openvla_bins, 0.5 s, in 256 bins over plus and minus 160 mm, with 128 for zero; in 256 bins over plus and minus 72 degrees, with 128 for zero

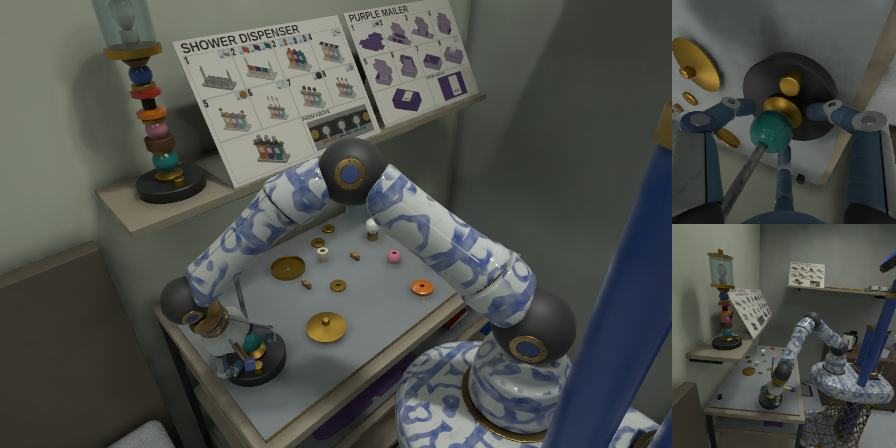R -182 251 866, 21 53 82, -96 28 6, 65, tips 0 -44 145, 31 18 140, -35 21 144. Base. Camera 734, -5 -84 -54

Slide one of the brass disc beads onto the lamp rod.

126 127 121 128 128 128 101 128 133 123 125 127 124 131 126 123 128 128 128
